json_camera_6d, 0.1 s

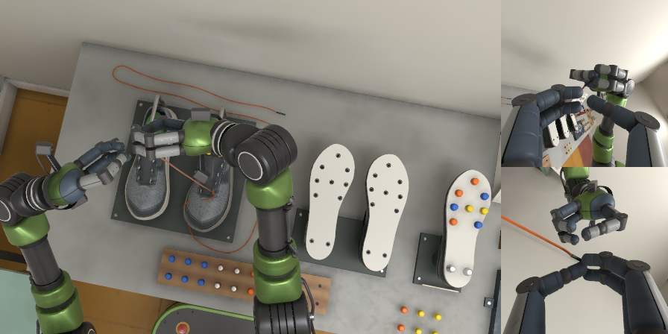R -196 -54 935, -100 -1 4, -4 46 -89, 0, tips 0 -5 129, 12 5 131, -12 4 130. L -210 -26 958, 87 -48 5, 25 37 -89, 5, tips 0 12 130, 12 -10 131, -12 -10 131. Base. Camera 1452, -1 -13 -99
{"right": {"position": [-0.196, -0.054, 0.935], "rotation": [0.010, 0.886, 0.463, -0.040, 0.463, -0.886], "gripper": 0.000, "thumb": [0.000, -0.005, 0.129], "index": [0.012, 0.005, 0.131], "middle": [-0.012, 0.004, 0.130]}, "left": {"position": [-0.210, -0.026, 0.958], "rotation": [-0.416, -0.793, -0.445, 0.254, 0.369, -0.894], "gripper": 0.005, "thumb": [0.000, 0.012, 0.130], "index": [0.012, -0.010, 0.131], "middle": [-0.012, -0.010, 0.131]}, "base": [0.000, 0.000, 0.000]}

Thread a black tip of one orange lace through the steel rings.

{"right": {"position": [-0.196, -0.054, 0.935], "rotation": [0.010, 0.887, 0.462, -0.040, 0.462, -0.886], "gripper": 0.000, "thumb": [0.000, -0.004, 0.128], "index": [0.012, 0.003, 0.130], "middle": [-0.012, 0.003, 0.130]}, "left": {"position": [-0.210, -0.026, 0.958], "rotation": [-0.415, -0.793, -0.445, 0.255, 0.368, -0.894], "gripper": 0.005, "thumb": [0.000, 0.011, 0.130], "index": [0.012, -0.011, 0.131], "middle": [-0.012, -0.010, 0.131]}, "base": [0.000, 0.000, 0.000]}
